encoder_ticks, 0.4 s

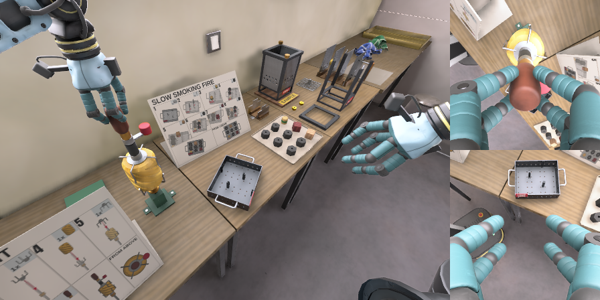R joints 64 122 -59 126 134 -65 36, 347 -364 369, 34 48 -81, 82 -58 0, 45, tips 19 -31 131, 19 31 131, -19 31 131, -19 -31 131. L joints 113 28 -95 71 -73 102 43, 541 153 422, 0 0 -100, 100 -1 0, 14, tips 19 16 130, 19 -14 129, -19 -15 129, -19 15 130. Torso joints 809. Base. Head -13 47. Camera 131 -19 689, 67 -15 -73, -22 -98 0
2777,3439,1379,3483,3576,1304,2460,45,19,-31,131,19,31,131,-19,31,131,-19,-31,131,3331,2365,965,2853,1222,3206,2537,14,19,16,130,19,-14,129,-19,-15,129,-19,15,130,809,0,0,2048,1905,2581

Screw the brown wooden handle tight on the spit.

2777,3439,1379,3483,3576,1304,2460,45,19,-31,132,19,31,131,-19,31,131,-19,-32,131,3363,2358,911,2850,1261,3180,3161,0,19,3,124,19,7,120,-19,6,120,-19,-7,120,809,0,0,2048,1905,2581
